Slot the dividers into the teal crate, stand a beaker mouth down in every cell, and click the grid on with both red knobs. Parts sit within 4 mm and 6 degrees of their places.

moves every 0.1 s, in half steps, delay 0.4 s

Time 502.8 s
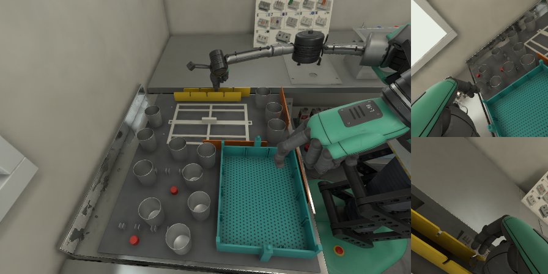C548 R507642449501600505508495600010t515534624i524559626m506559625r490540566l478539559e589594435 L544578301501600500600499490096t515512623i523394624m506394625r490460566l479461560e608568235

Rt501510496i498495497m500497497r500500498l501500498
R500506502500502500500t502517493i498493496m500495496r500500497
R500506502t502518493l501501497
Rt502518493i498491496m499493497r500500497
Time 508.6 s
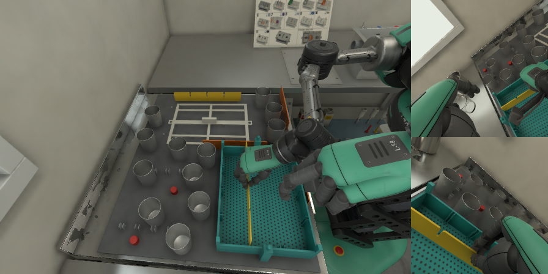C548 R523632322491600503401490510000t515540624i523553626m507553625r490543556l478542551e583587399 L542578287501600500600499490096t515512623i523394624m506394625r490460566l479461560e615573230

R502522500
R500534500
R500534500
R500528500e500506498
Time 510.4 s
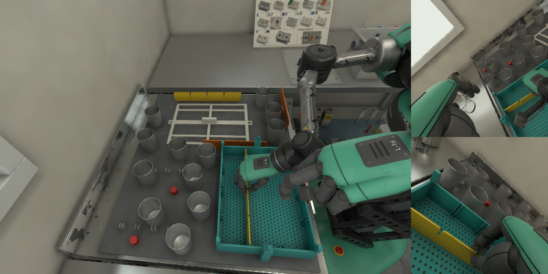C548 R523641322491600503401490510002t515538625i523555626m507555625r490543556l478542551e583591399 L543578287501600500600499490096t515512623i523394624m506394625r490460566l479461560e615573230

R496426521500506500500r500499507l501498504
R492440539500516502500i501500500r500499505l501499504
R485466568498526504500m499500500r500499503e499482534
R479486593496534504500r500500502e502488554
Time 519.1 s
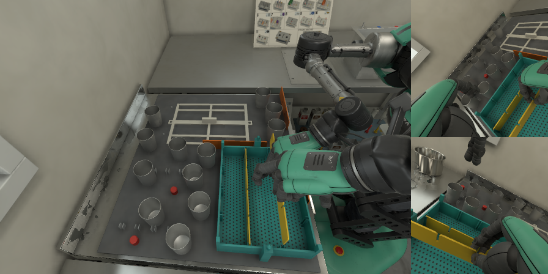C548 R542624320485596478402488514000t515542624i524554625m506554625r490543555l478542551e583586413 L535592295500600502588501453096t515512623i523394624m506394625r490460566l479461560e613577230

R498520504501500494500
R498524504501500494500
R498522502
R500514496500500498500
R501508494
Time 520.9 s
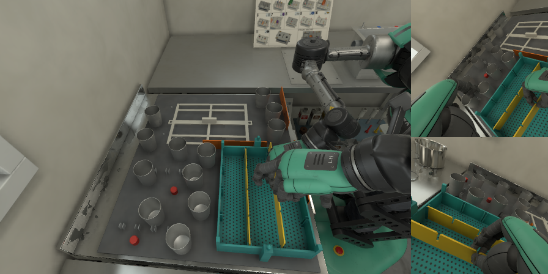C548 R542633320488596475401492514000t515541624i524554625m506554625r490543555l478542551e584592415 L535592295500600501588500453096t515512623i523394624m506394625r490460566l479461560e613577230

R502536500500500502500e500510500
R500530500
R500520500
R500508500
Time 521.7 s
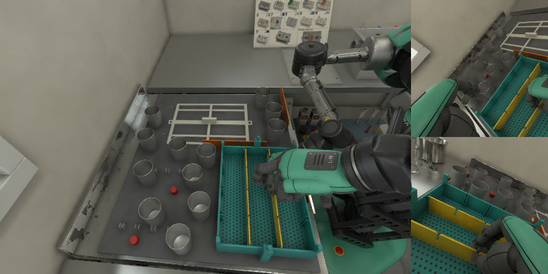C548 R542642320488596475401491514000t515541624i524554625m506554625r490543555l478542551e584595415 L535592295500600501588500453096t515512623i523394624m506394625r490460566l479461560e613577230

Rt500499500i500501500m500501500 Lt500488501i501514501m500512500
Rt500499500i500502500 Lt500488500i501512500m500512500
Rt500498500i500502500m500502500 Lt500489500i500511500m500512500
Rt500498500i500502500m500503500 L500500502500502500500t500488500i500511500m500512500
R500492500t500494500i500505500m500506500r500499501l500499501 L497508514498506500500t500486500i500512500m500512500
R502482502m500504500r500499502l501497503 L493516533496514498500t500488500i500512500m500512500
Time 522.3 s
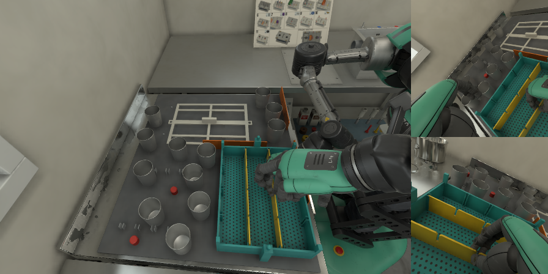C548 R542642320488596475401491514000t515540624i524555625m506555625r490543555l478542551e584595415 L535592295500600501588500453085t515504624i523406626m506402625r490460566l479461560e613577230

R501468506r500499505l500499504 L488530560494526499500t500489500i500512500m500512500e464486524
R501460512t500498500r500499504l500499503 L482540582492536499500t500491500i500513500m501512500
R503456526r500499506l501500506 L480548599492544499500t500491500i500512500m501512500
R506462542r500499505 L479554605492546497500t500490500i500506500m500511500
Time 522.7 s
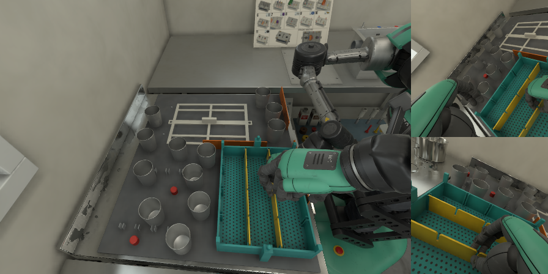C548 R542642320488596475401491514006t515537624i524558625m506559625r490543556l478541551e584595415 L535592296500600501587500451055t515489624i524420626m506417625r490460566l479461560e613577230

R506466554r500499505 L477554607494548499500t500490500i500503500m500506500
R506470562r500500502e514482561 L479554607496548498500t500499499i500502499m500501499e435504567
R507470564r500500501 L479552605500548500500t500495498i499505498m500504498r500499498l500500498e437510569
R507470566 L478552603502548500500t500499500i500501500m500501500r500499500l500500499e439514575
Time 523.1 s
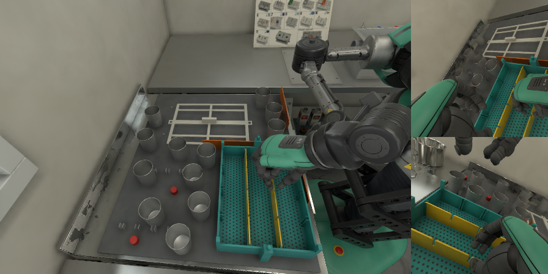C548 R543635323488596475401491514013t515533624i524561625m506561625r490541561l478539556e584593417 L532600310501600495574496433027t515477624i524436626m507432626r490460566l479461560e603575236

R507470564 L478552603506548499500t500494499i500502500m500503500r500500499
R507472564 L478554603508546499500t501489498i499504499m500504499r500500497l500499498
R507472564 L478552603510546499500t501485495i499507497m499507497l501500497
R507472564 L478552601512546499500t500503501i500498500m500499500r500500502l500500501
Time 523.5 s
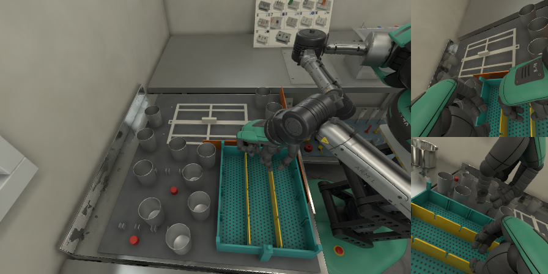C548 R544629334487596475401491514013t515533624i524561625m506561625r490540566l479539559e587589429 L527611331501600491548492413015t515470624i524441625m507439625r490460566l479461560e589576250

R508472561 L481552592514542499500i501494502m500496502r500500502l500500502
R508474556e535488549 L484552578514534499500t499509503r500500502l500500502e477538587
R504480542 L487544554510524501500m500498501r500500501l500500501
R503486528 L493530531506514501500
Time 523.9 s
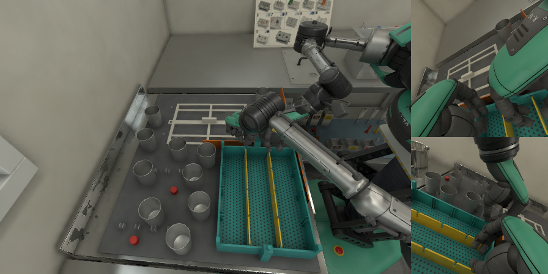C548 R545623347487596475401491514013t515533624i524561625m506561625r490540566l479539559e592588441 L523622352500600496517496402000t516458621i523446624m506444623r490460563l479460557e577582267

R503494514 L497516512
hold
hold
hold
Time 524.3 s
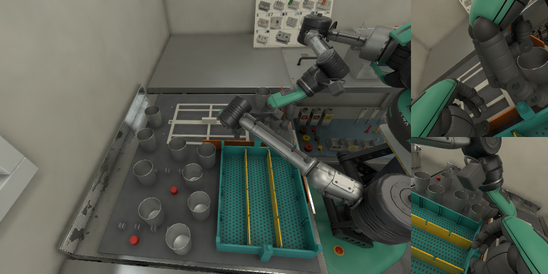C548 R546618359487596475401491514013t515533624i524561625m506561625r490540566l479539559e598586450 L519632369501600504492504400011t515466624i524440625m506440625r490460565l479461559e572590284

hold
L500522496
L497542494500500502500
L499546494
L500530498
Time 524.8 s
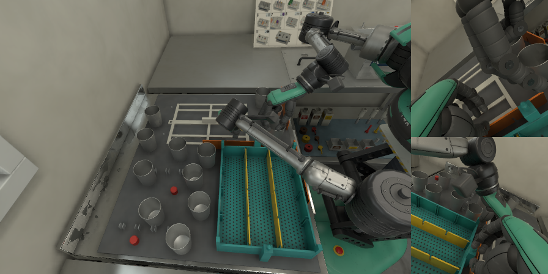C548 R546617360488596475401491514013t515533624i524561625m506561625r490540566l479539559e600586452 L519634370501600505490505401012t515467624i524440625m506440625r490460566l479461559e572591287

hold
L500504502
hold
hold
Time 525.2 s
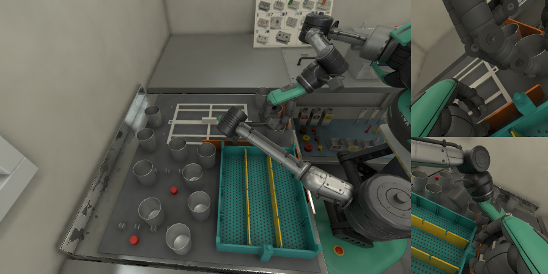C548 R546617360488596475401491514013t515533624i524561625m506561625r490540566l479539559e600586451 L518640369500600505490505401012t515467624i524440625m506440625r490460566l479461559e572595286

hold
L500500500t500496500i500505500m500505500
L502502500
L502504500t500496500i500506500m500505500
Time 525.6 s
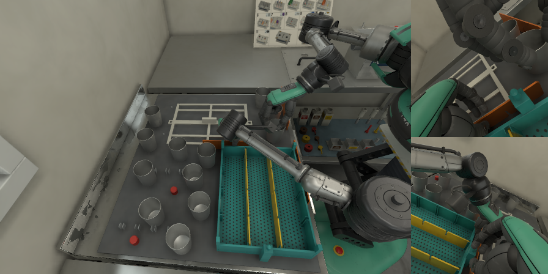C548 R546617360488596475401491514013t515533624i524561625m506561625r490540566l479539559e600586451 L518642370500600505490505401011t515467624i524440625m506440625r490460566l479461559e573596286

Lt500496500i500506500m500505500
L500502500t500496500i500505500m500505500
L500504500t500499500i500502499m500501500
Lt501493497i499504498m500502498r500500499l500500499
L500506498t502486495i498506497m499505497r500500497l501500497
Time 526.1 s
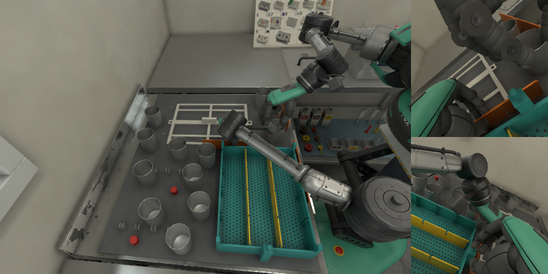C548 R546617360488596475401491514013t515533624i524561625m506561625r490540566l479539559e600586451 L519643370500600505490505401004t515463624i524444626m506444625r490460566l479461559e573596286

Lt502483493i498508497m499507496
R500498502 L500500500r500500497l501499497
R502494516 L500490502r500500497l501500498
R503486534 L500472504i497509496l500500498
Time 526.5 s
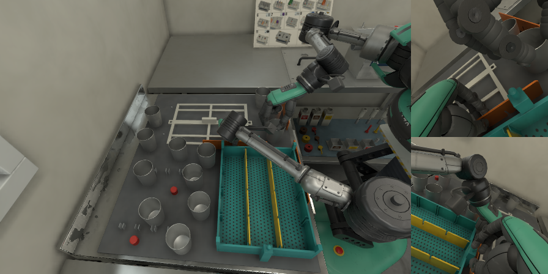C548 R546617360488596475401491514013t515533624i524561625m506561625r490540566l479539559e600586451 L519643370500600505490505401000t515462624i524448626m506447625r490460566l478461559e573596286

R507474564 L503444508r500500497l500500498e495468507
R509466588 L503420514e497456510
R513460603 L504406516i498508497r500500497l500499498e497452514
R512462601 L503402514e498456518
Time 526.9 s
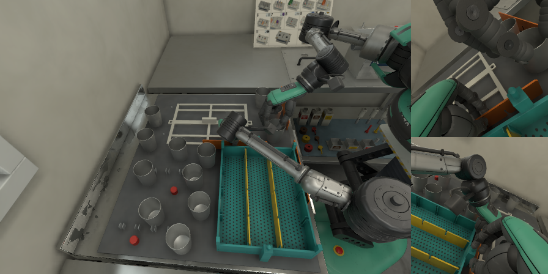C548 R546617361488596475401491514013t515533624i524561625m506561625r490540566l479539559e600586452 L518643370500600505490505401000t515461624i525448626m506447625r491460562l479460556e573596286

R509468584 L505408506e499458512
R506478558 L506418495r499499499l500499498e502462504
R503488530 L511444467502500498500e505478469
L516470436e510494437
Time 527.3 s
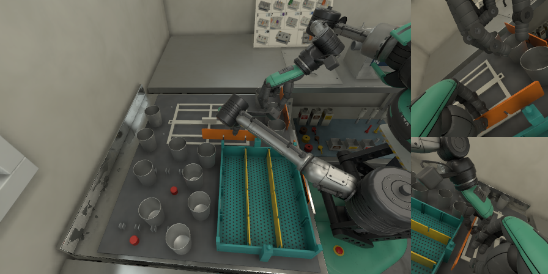C548 R548611377488596475401491514013t515533624i524561625m506561625r490540566l479539559e612585463 L519629372500600505489505401000t515461624i524448625m506447625r491460559l479460553e572589288

R500500500 L522502405504500498500r500499499e516514404
L525512391e527520391
L528524383504500500500e537526388
L528524383504502500500r500498499e543526395
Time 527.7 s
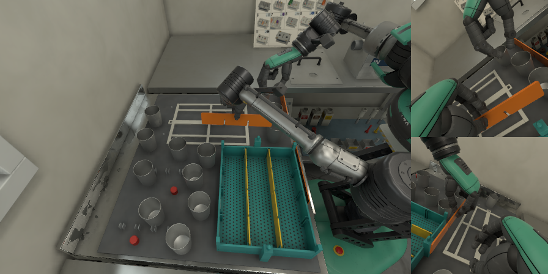C548 R549606390488596475401491514013t515533624i524561625m506561625r490540566l479539559e623584470 L520613371500600506489506401000t515461624i524448625m506447625r490459557l478459551e572581287

L528524383506502497500e550522402
L528528384e555522412
L524528397504500498500e551518428
L519526416
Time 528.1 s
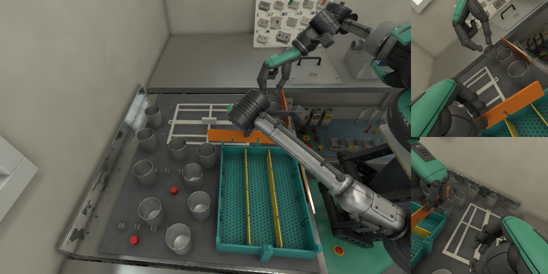C548 R549606390488596475401491514013t515533624i524561625m506561625r490540566l479539559e623585470 L525615351501600508490508401000t515461624i524448625m506447625r490459556l478459551e577585267

L514526444
L507518471
hold
L500502498
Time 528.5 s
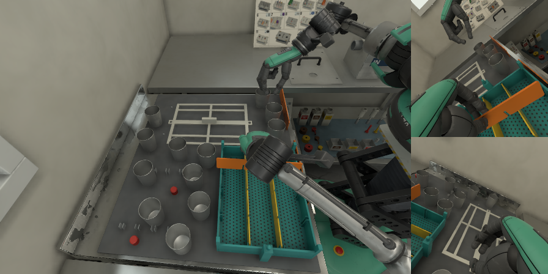C548 R549606390488596475401491514013t515533624i524561625m506561625r490540566l479539559e623584470 L530620328501599512489512401000t515461624i524448625m506447625r490457556l478459551e588589249

hold
hold
L502510502497498494500
L502520504495496490500
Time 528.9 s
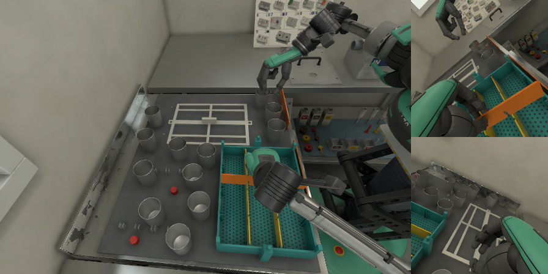C548 R549606390488596475401491514013t515533624i524561625m506561625r490540566l479539559e623585470 L532624321502599512489512401000t515461624i524448625m506447625r490457556l478459551e592591244

L500526504495496490500
L498522502
L496516500
L496508500
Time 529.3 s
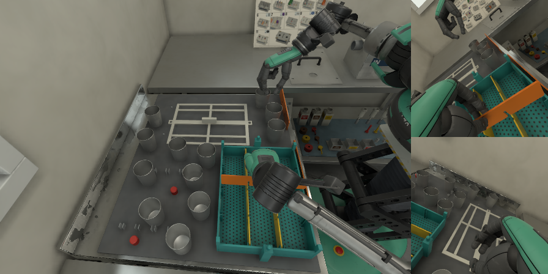C548 R549606390488596475401491514013t515533624i524561625m506561625r490540566l479539559e623585470 L532625321504599511490511401000t515461624i524448625m506447625r490457556l478459551e592591244

L498506500500500504500
L502510500501500508500
L504514500501500508500
L504514500
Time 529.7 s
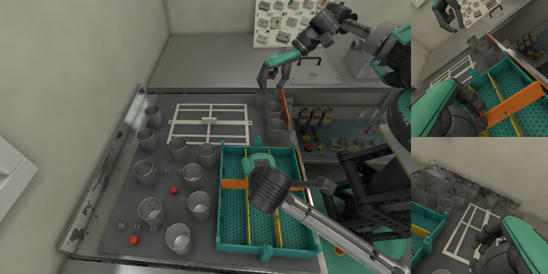C548 R549606390488596475401491514013t515533624i524561625m506561625r490540566l479539559e623585470 L532629321507599509492510401000t515461624i524448625m506447625r490457556l478459551e591593245

L502512500500500502500
L502508500
hold
hold
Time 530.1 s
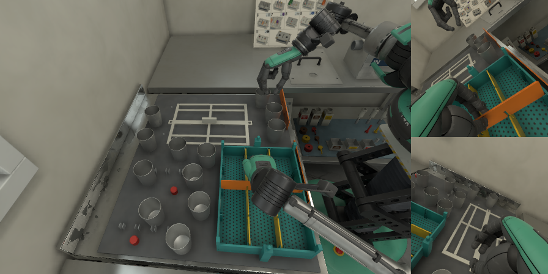C548 R549606390488596475401491514013t515533624i524561625m506561625r490540566l479539559e623585470 L532631321503599510492510401000t515461624i524448625m506447625r490457556l478459551e592593244

hold
L500510500
L500524500
L500534500
L500534500e504508498
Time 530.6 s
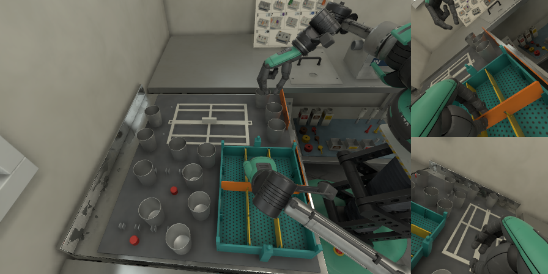C548 R549606390488596475401491514013t515533624i524561625m506561625r490540566l479539559e623585470 L532633321502600510492510401000t515461624i524448625m506447625r490457556l478459551e592594244

L500528500e502502498
L502520500
hold
hold
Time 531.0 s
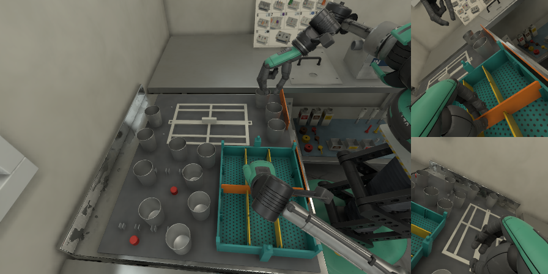C548 R549606390488596475401491514013t515533624i524561625m506561625r490540566l479539559e623585470 L532638321502600510491510401000t515461624i524448625m506447625r490457556l478459551e593596244

L500500500
hold
hold
Lt501492497i499505498m500504498
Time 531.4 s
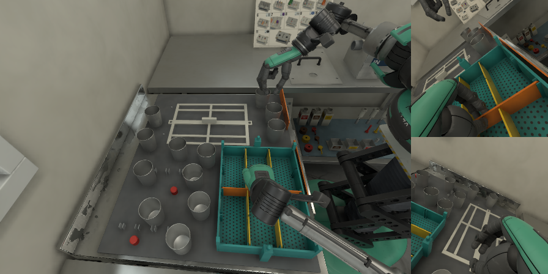C548 R549606390488596475401491514013t515533624i524561625m506561625r490540566l479539559e623585470 L532641321502600510491510401000t515461624i524448625m506447625r490457556l478459551e593596244

L502500500t501500500i500501500m500501500
Lt500501500i500499500m500499500
L500502500t500501500i500498500m500498500
Lt500501500i500497500m500497500
R500500504 L500498500t500502500i500497500m500497500
R502500518 L502486500t500505500i500493500m500494500r500502504l500500502
R504498536 L502468500t500504500l500501503
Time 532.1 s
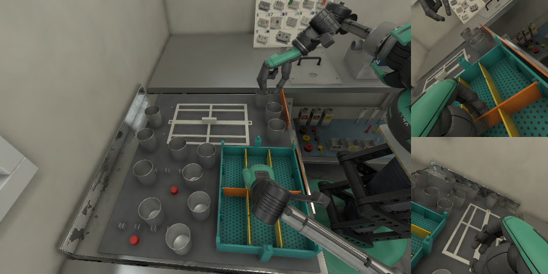C548 R549606390488596475401491514013t515533624i524561625m506561625r490540566l479539559e623585470 L532642321502600510492510401001t515463624i524447626m506447625r490457556l478459551e593596244

R509498567 L500442502i499495500r500502507l501502506
R512498593 L501424506498498500500m500498500l500501503
R513500607 L508426521491494495500
R511500603 L518440542481488490500r500500502l500500502
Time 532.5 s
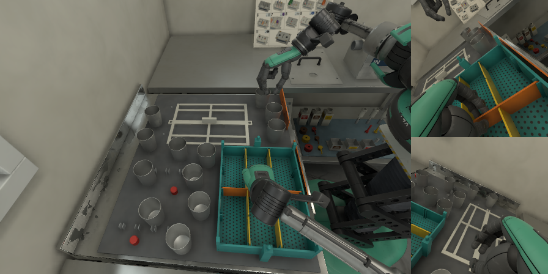C548 R549606391488596475401491514013t515533624i524561625m506561625r490540566l479539559e624585471 L532641321502600510492510401007t515465624i524443626m506443625r490457556l478459551e593596244

R508500580 L527462572470480483500r500500502l500500502e459456548
R504500554 L536484597460472480500r500500502e449452570
R501500528 L542500610456464480500r500500502l500500502e447452586
L544504614456458486500e451456593
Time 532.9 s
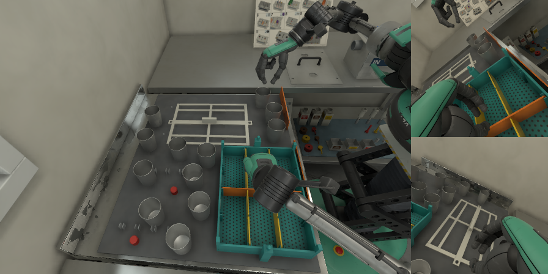C548 R551606408488596475401491514013t515533624i524561625m506561625r490540566l479539559e639586476 L533628322503600508493508401014t515467624i523438626m506439625r490459563l478460556e592592245

L548504614461452496500e461452594
L550504613466448503500l501501501e470450598
L550502612475444513500e481446592
L549506610484442518500e489452590
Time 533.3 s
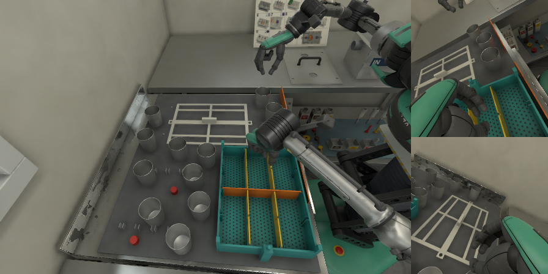C548 R552606420488596475401491514013t515533624i524561625m506561625r490540566l479539559e649587478 L540624339517597485510483402014t515468624i523438626m506438625r490460566l478460558e582583257

L549502610496440522500e497454587
L551502607505442526500
L551502605513442529500
L553502605519444528500
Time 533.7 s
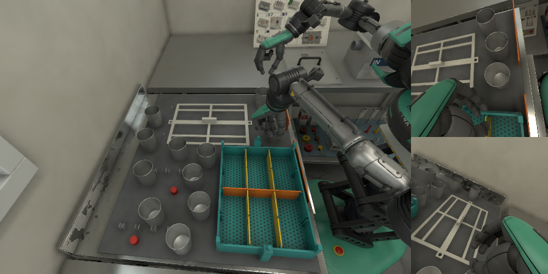C548 R552606420488596475401491514013t515533624i524561625m506561625r490540566l479539559e649587478 L549625361525592468542461418014t515468624i523438626m506438625r490460566l479461560e576573277

L553502603529448525500e517472585
L553504603535452525500e518482581
L553504601541454524500e510514579
Re500500500 L552508597542456522500e502552580
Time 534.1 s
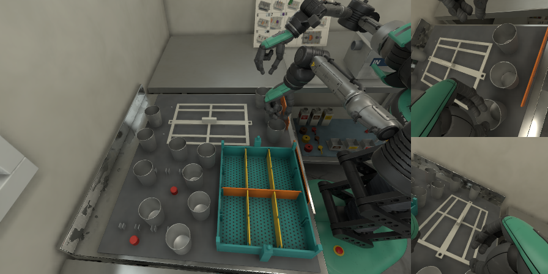C548 R552606420488596475401491514013t515533624i524561625m506561625r490540566l479539559e649587478 L559625383519596478577471443014t515468624i523438626m506438625r490460566l479461560e576565294

L543518584540464518500e500574574
L533530567532472515500e503578564
L520538540519482508500e500572540
L510536519511492505500e498560520
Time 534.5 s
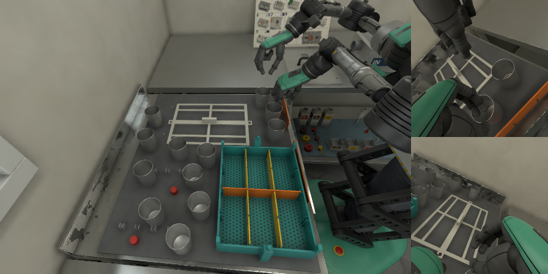C548 R552606420488596475401491514013t515533624i524561625m506561625r490540566l479539559e648587478 L569626405505600503595496469014t515468624i523438626m506438625r490460566l479461560e579563312

L500524504504496502500e497542506
L500510500e498526502
Le498514498
hold
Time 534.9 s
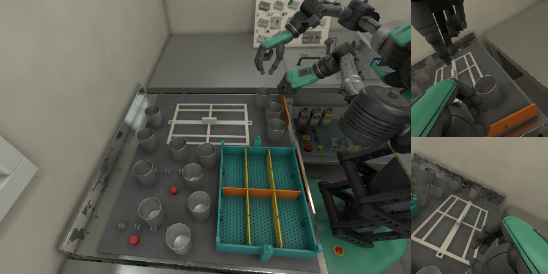C548 R552606420488596475401491514013t515533624i524561625m506561625r490540566l479539559e649586478 L575631420492597524599511490014t515468624i523438626m506438625r490460566l479461560e579577324

hold
hold
hold
L500516498e498520498
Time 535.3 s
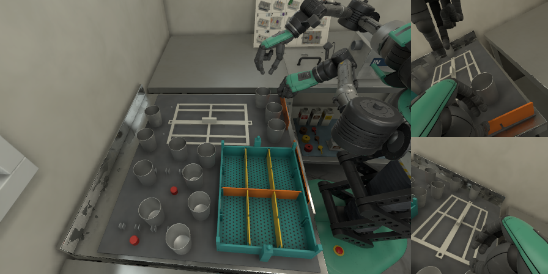C548 R552606420488596475401491514013t515533624i524561625m506561625r490540566l479539559e649587478 L575635420491596525599512492014t515468624i523438626m506438625r490460566l479461560e578583325

L498532498498502500500e498542498
L498540498e498556498
L498532500e500550498
L500520498e500534496
hold
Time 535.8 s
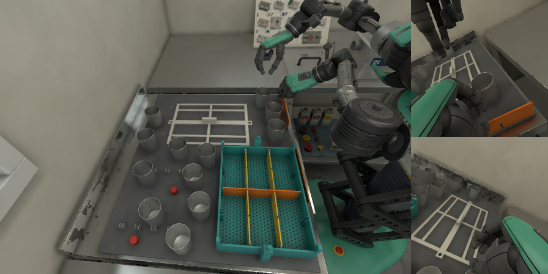C548 R552606420488596475401491514013t515533624i524561625m506561625r490540566l479539559e649587478 L575635420491596525599512492014t515468624i523438626m506438625r490460566l479461560e578585325

L502500500
hold
hold
L500500500t500496500i500506500m500504500
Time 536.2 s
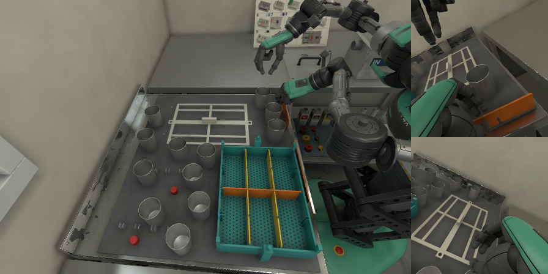C548 R552606420488596475401491514013t515533624i524561625m506561625r490540566l479539559e649587478 L575642420491597524599512491014t515468624i523438626m506438625r490460566l479461560e578594324

L500502500e502514500
Li500506499m500505500e502522500
L500504500t500497500i500506499m500505500
Lt500497500i500505500m500505500e502514500
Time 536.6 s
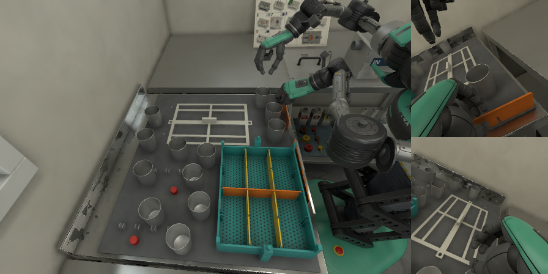C548 R552606420488596475401491514013t515533624i524561625m506561625r490540566l479539559e649587478 L575642420491597525599512491014t515468624i523438626m506439625r490460566l479461560e578594324

L500502500t500497500i500504500m500505500
L502502498t500499500i500501500m500500499
L502504500t501492497i499503498m500502498r500500498l500500498
L500504500t502486495i498506497m500505497r500500497
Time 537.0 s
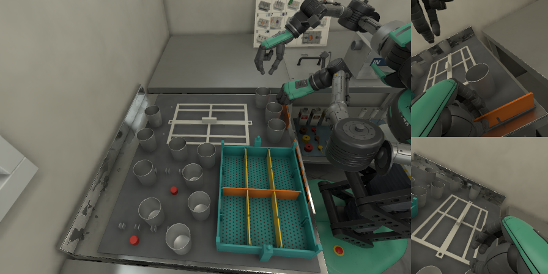C548 R552606420488596475401491514013t515533624i524561625m506561625r490540566l479539559e649587478 L575643420491597524599512491002t515463624i524446625m506445625r490460566l479461560e578597324

R498498500500498500500 Lt501485494i498507497m500507497l501500497
R484498506504492502500 L500490500i498508497r500500497
R467496513509484505500 L500472500t501486495r500500497l501499497
R438494524515472509500 L500442500r500500497e496468500
